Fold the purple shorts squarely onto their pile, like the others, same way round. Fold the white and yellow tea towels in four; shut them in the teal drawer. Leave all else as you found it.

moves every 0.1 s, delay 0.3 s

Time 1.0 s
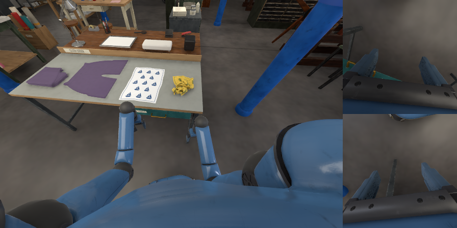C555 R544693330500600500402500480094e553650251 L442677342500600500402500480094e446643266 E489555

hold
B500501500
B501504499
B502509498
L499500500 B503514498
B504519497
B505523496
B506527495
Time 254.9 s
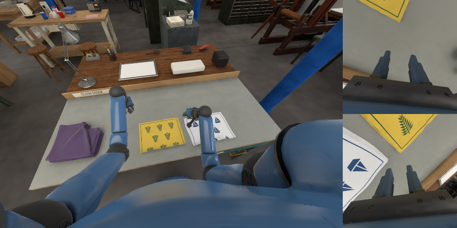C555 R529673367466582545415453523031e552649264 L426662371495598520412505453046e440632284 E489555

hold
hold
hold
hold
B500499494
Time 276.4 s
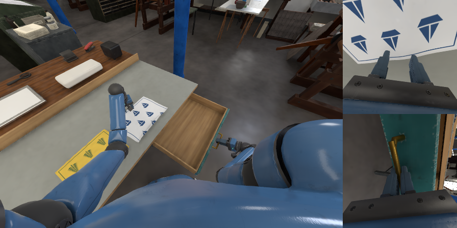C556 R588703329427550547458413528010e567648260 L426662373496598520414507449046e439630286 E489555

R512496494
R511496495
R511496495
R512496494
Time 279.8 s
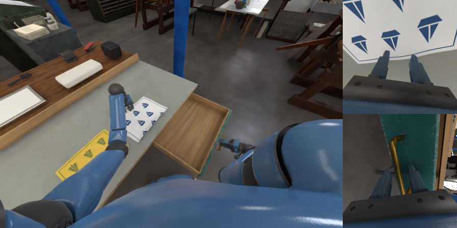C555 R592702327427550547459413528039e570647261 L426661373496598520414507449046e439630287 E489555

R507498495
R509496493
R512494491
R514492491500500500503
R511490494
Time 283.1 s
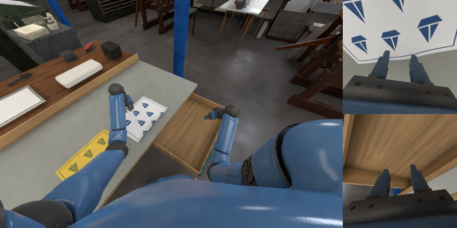C555 R567667361481589542403490476046e557648267 L426661373496598520414507449046e439630287 E489555

R464497504498493496500 L500500501498494499500
R463497503498492497500 L500500502497494499500
R462498502497492497500 L499501503497494499500
R461498501497493497500 L500502504497494499500
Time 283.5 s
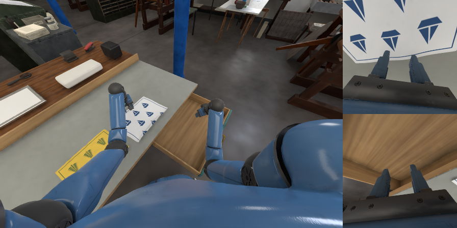C555 R552666365487592538406501465046e554647271 L425662373496598517417506445046e439629288 E489555

R461498500497493496500 L500502504497493499500
R461498499497492496500 L500502504497493499500
R461498498498492497500 L500502505498494499500
R461498497498493497500 L500502505498494499500
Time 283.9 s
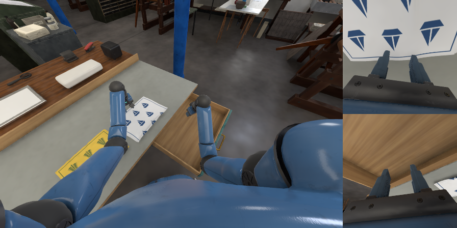C555 R535665366488594533411505454046e550646276 L425662375496599513422505437046e438626291 E489555

R461498497497493497500 L500502504497494499500
R462498497497493496500 L500503504497494499500
R463499496497492496500 L500503504497494499500
R464499496498492497500 L499502503498493499500
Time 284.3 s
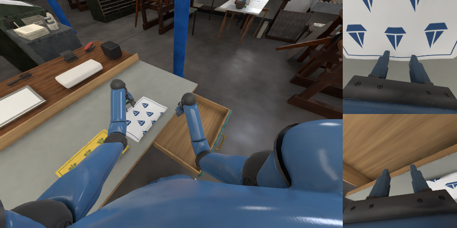C555 R519664366490595528417508445046e544644281 L425663377496600509428503430046e438623295 E489555

R466499496497493497500 L499502502498493499500
R468500495496493497500 L500503502498495499500
R469501495496493497500 L500503502498497499500
R469502494495494498500 L500503502499498499500
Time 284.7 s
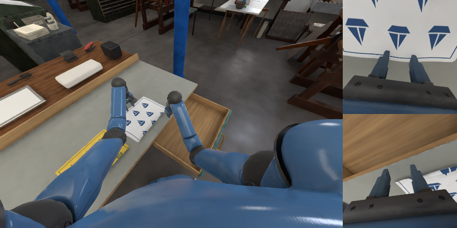C555 R500664364493597523425510435046e536641285 L425665378497600503437501423046e438619298 E489555

R470503494495495498500 L500503501500498499500
R471505493495494498500 L500504501
R472506492494494498500 L500504501500498500500
R473506491494494498500 L500503500
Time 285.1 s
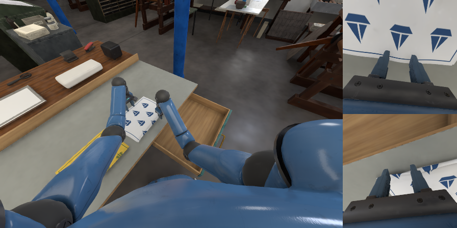C555 R486664362496599516432509427046e528637290 L425666380499600500441500419046e437616301 E489555

R474506491494494499500 L500503500500499499500
R479506492495495499500 L500504500500499499500
R484505493497497499500 L500503501500499500500
R489503496498498499500 L500501500
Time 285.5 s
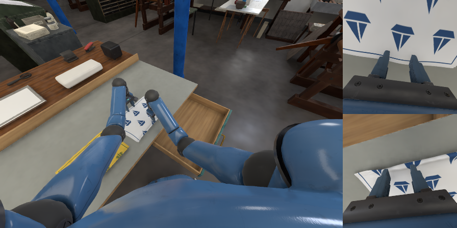C555 R474667358499600507440504421046e521633294 L425668380499600500444500417046e437616301 E489555

R494502497 L500500500
R497500499499499500500
hold
hold
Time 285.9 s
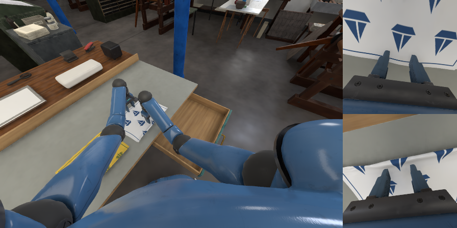C555 R466670355500600501444501417046e516629295 L425670380500600500445500417046e437615301 E489555

hold
hold
hold
R501500500 L501499499
hold
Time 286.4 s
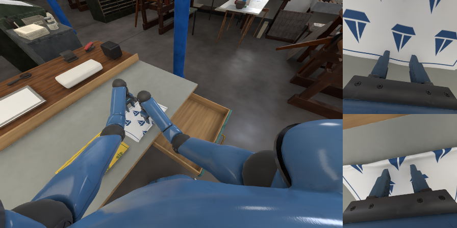C555 R465670355501600500445500417046e515629296 L425670380500600500445500417046e437615301 E489555

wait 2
R500502499 L500503500
R500506499 L501506499
R500507499500500501500 L501507499
R501507500 L501508499
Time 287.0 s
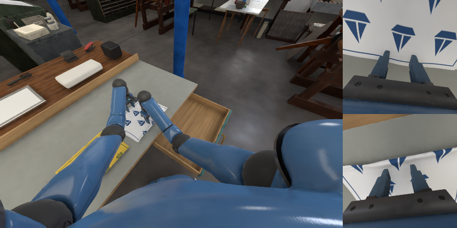C555 R465670355501600500445500417046e515629296 L425670380500600500445500417046e437616301 E489555

R501507500 L501508499500499499500
R500506499 L501507499
R500504499 L500503500500500500500
hold
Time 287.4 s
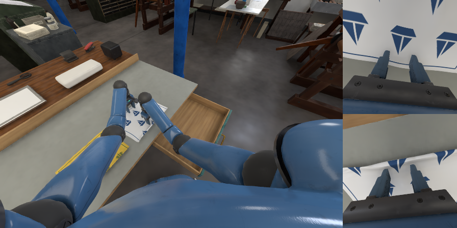C555 R466673355500600500445500417046e516630295 L425673380500600500445500417046e437616301 E489555

R500500500501500500497
R500499500501500500496
R500500500500500500509
R500500500 L500500500
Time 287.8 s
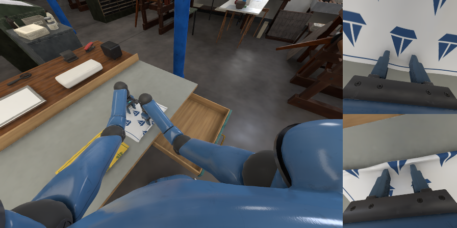C555 R466675355500600500445500417046e517630295 L425675380500600500445500416046e437616301 E489555

hold
hold
hold
hold
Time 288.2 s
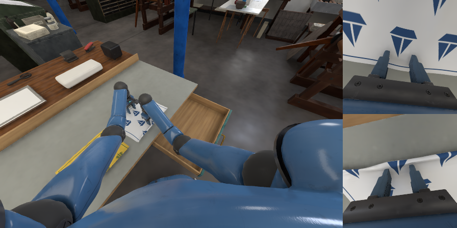C555 R465675355500600500445500417042e516630295 L425675380500600500445500416046e437616301 E489555

hold
R500502499 L500502500
R500503499 L500503500
R501503500 L500503500
R501504500 L500502500
L500503500
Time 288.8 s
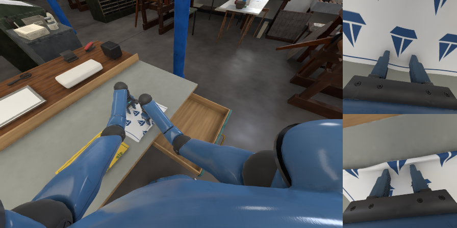C555 R465675355500600500445500417045e516630295 L425675380500600500445500416046e437616301 E489555

hold
hold
hold
R500503500
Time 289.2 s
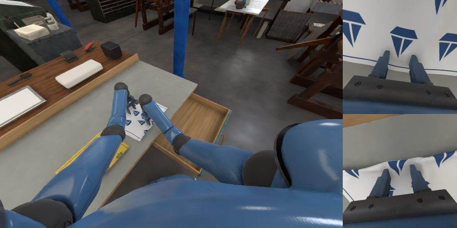C555 R465676356499600501445500417045e516630295 L425676380500600500445500416046e437616301 E489555

hold
L500504500
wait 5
R500504499500500500490 L500503500499500500490
hold
hold
R501503500 L500504499
R501503500499500500490 L500504499500500499490
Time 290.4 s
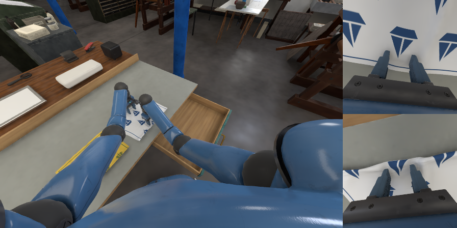C555 R465676356499600501445500417045e516630295 L425676380500600500445500416046e437615302 E489555

R500504500499500500490
R500504500500500499500
hold
R500503500500500500490 L500503500499500500490
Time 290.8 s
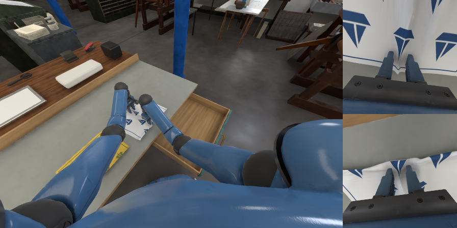C555 R465676356499600500445500417026e517630295 L425676380500600500445500416027e437616301 E489555

R500503500500500500490 L500504500
L500504500500500500500
hold
R501504501499500500491 L500504500500500500491
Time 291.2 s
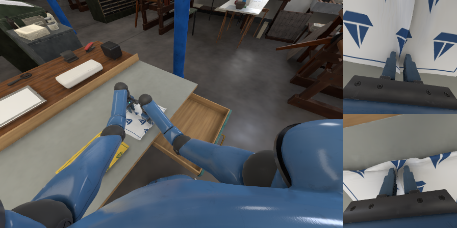C555 R465676355499600501445500417017e516630295 L425676380500600500445500416018e437615302 E489555

R501504501499500500492
R501503500500500500495 L500504500499500500495
hold
hold
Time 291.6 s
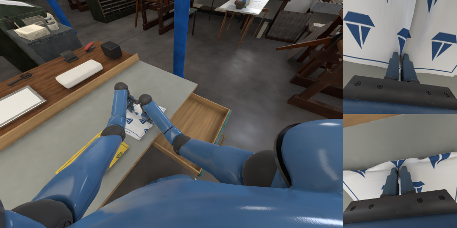C555 R465676355499600501445500417011e516630295 L425676380500600500445500416011e437616301 E489555

R501504500
hold
hold
hold
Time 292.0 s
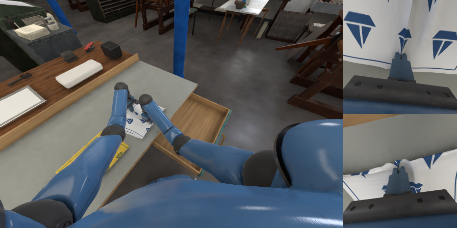C555 R465676356499600501445500417002e517630295 L425676380500600500445500416002e437615301 E489555

hold
hold
hold
hold
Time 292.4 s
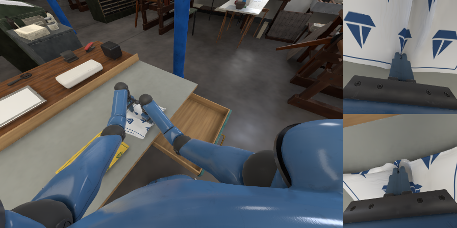C555 R465676356499600501445500417002e517630295 L425676380500600500445500416002e437615302 E489555

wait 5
R501503500499500499510 L500504500500500499510
R501503500499500499505 L499504499500500499505
R501503500499500499507 L499503499500500500507
R501502500
R501501500500500499505 L499502500499501500512
L499501500
R500500500499500499516 L499501500500500500512
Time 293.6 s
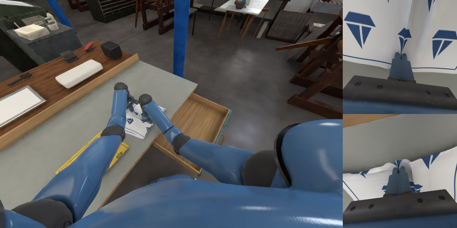C555 R465676356500600500445500417009e516630295 L425676380500600501445501416002e437616301 E489555

L500500500
R500500501500500500509 L500500500500500500507
hold
R500500500500500500508 L500500500500500500507
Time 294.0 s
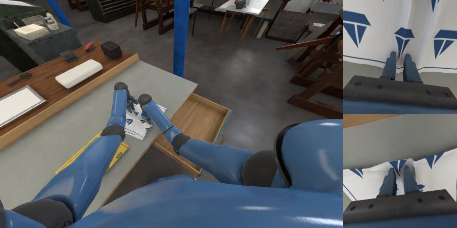C555 R466675355501600500445500417022e516630295 L425676380500600500445500417021e437616301 E489555

R500499500
L500499499
R500497500 L500497499
R500494499 L500495499500500500503
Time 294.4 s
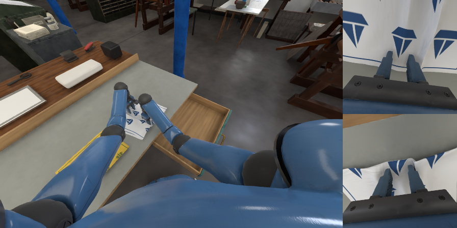C555 R466675355501600500445500417038e516630295 L425676380500600500445500417035e437616301 E489555

R499491499500500501500 L499491499
R499489498 L499488499
R499488498501500501500 L499488498
R499489498 L499489497
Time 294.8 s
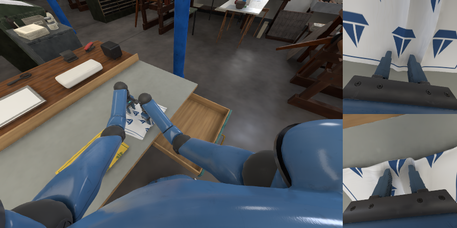C555 R466674355501600499445500417039e516629295 L425674379500600500445500417038e437616300 E489555

R499492497 L498492496
R497495497 L497495496500500499503
R496497494501500501500 L495498493
R495498491 L493498490501500500500
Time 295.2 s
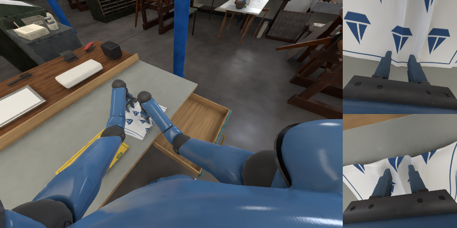C555 R465669355499600500445500417039e516630295 L425669379500600500445500417038e437617300 E489555

R494499488501500501500 L492498485501500500500
R492499486501500502500 L491498483501500499500
R492499485 L490499482
R492499485500500501500 L490500482
